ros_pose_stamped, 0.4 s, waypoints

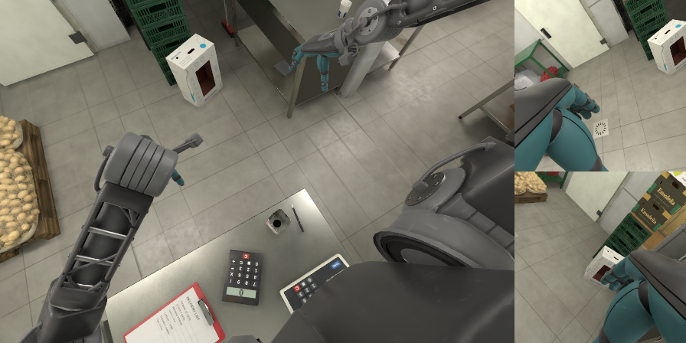R 418 -486 502, 0 0 -100, 100 0 0, 96, tips 15 -12 123, 21 106 124, 4 106 125, -13 107 122. L 494 -28 504, 0 0 -100, -100 0 0, 96, tips 15 12 123, 21 -106 124, 4 -106 125, -13 -107 122. Base. Head -46 69. Camera 199 -40 964, 25 -26 -93, -72 -69 0
right_pose: {position: {x: 0.4183, y: -0.4860, z: 0.5016}, orientation: {x: 0.707, y: 0.707, z: 0.001, w: 0.000}}
right_gripper: {position: 0.0960}
right_thumb: {thumb_x: 0.0149, thumb_y: -0.0120, thumb_z: 0.1231}
right_index: {index_x: 0.0211, index_y: 0.1056, index_z: 0.1242}
right_middle: {middle_x: 0.0039, middle_y: 0.1063, middle_z: 0.1253}
right_ring: {ring_x: -0.0126, ring_y: 0.1067, ring_z: 0.1216}
left_pose: {position: {x: 0.4942, y: -0.0279, z: 0.5035}, orientation: {x: -0.708, y: 0.707, z: 0.001, w: 0.000}}
left_gripper: {position: 0.0960}
left_thumb: {thumb_x: 0.0151, thumb_y: 0.0120, thumb_z: 0.1231}
left_index: {index_x: 0.0211, index_y: -0.1057, index_z: 0.1242}
left_middle: {middle_x: 0.0040, middle_y: -0.1062, middle_z: 0.1253}
left_ring: {ring_x: -0.0125, ring_y: -0.1069, ring_z: 0.1216}
base: {forward: 0.0000, left: 0.0000, turn_left: 0.000}
head: {pan: -0.811, tilt: 1.200}

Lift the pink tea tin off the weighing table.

right_pose: {position: {x: 0.4180, y: -0.4863, z: 0.5017}, orientation: {x: 0.707, y: 0.707, z: 0.000, w: 0.000}}
left_pose: {position: {x: 0.4939, y: -0.0281, z: 0.5035}, orientation: {x: -0.707, y: 0.707, z: 0.001, w: 0.000}}
base: {forward: 0.0006, left: 0.0035, turn_left: -0.014}
